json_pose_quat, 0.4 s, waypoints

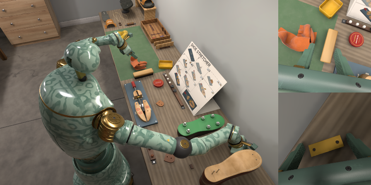R 620 -665 16, 24 -54 -81, -92 -39 -1, 95. L 570 239 192, 56 -15 -81, -26 -97 0, 45. Base. Camera -30 -658 1015, 37 54 -75, 79 -61 -4
{"right": {"position": [0.620, -0.665, 0.016], "rotation": [0.169, 0.793, -0.524, 0.261], "gripper": 0.095}, "left": {"position": [0.570, 0.239, 0.192], "rotation": [0.038, 0.944, -0.126, 0.302], "gripper": 0.045}, "base": [0.000, 0.000, 0.000]}

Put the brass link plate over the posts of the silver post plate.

{"right": {"position": [0.619, -0.665, 0.014], "rotation": [0.170, 0.791, -0.528, 0.257], "gripper": 0.055}, "left": {"position": [0.569, 0.239, 0.193]}}
